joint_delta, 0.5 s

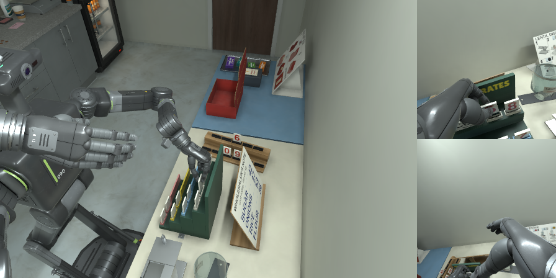R joints 113 38 -35 90 84 -101 87, 409 -154 730, 20 78 -60, 97 -23 3, 96, tips 15 -12 123, 21 106 124, 4 106 125, -13 107 122, -28 104 102. L joints 61 48 -57 119 44 -74 77, 496 129 263, 13 -37 -92, -99 -12 -10, 0, tips 15 -38 125, 17 -54 126, 6 -45 64, -10 -41 58, -22 -41 52. Torso joints 379. Base. Camera 710 -496 1106, -20 69 -70, 96 27 -1

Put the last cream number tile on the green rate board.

R501500500500500500500500 L486498494498483507507500t500492498i501508498m500500500r500501501l501501500 B500500500
